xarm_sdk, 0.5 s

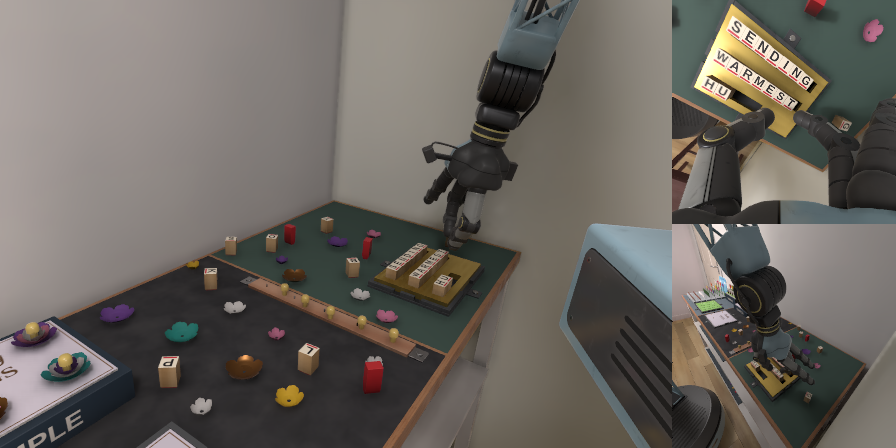R 679 207 86, 7 15 -99, 99 7 8, 25, tips 0 -25 175, 30 121 160, 0 23 178, -30 125 157. Base. Camera -102 374 394, 93 6 -37, 9 -99 6
arm.set_servo_cartesian([678.9, 206.8, 86.1, 175.2, -8.2, 94.6])
arm.set_gripper_position(139)
arm.move_thumb(0.0, -25.2, 175.4)
arm.move_index(30.3, 121.3, 160.1)
arm.move_middle(0.0, 23.1, 177.7)
arm.move_ring(-30.3, 125.1, 156.6)
base.move(0.0, 0.0, 0.0)

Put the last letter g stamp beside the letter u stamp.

arm.set_servo_cartesian([714.6, 197.8, 81.5, 175.1, -2.4, 144.3])
arm.move_thumb(0.0, -25.7, 174.7)
arm.move_index(30.3, 124.3, 157.0)
arm.move_middle(0.0, 22.7, 177.7)
arm.move_ring(-30.3, 124.8, 156.9)
